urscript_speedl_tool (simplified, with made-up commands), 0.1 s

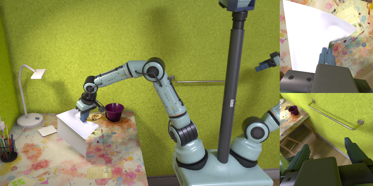R 725 482 1462, -67 59 46, 57 1 82, 94. L -266 682 1146, -26 94 21, 65 1 76, 2. Camera 1659, 1 42 91, 100 -3 0

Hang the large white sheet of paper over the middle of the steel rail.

right: speedl(in_tool([0.000, 0.000, 0.000, 0.00, 0.00, 0.00]), a=5)
right: rq_move(0)
left: speedl(in_tool([0.011, 0.214, -0.106, -0.10, -0.03, 0.62]), a=5)
left: rq_move(255)
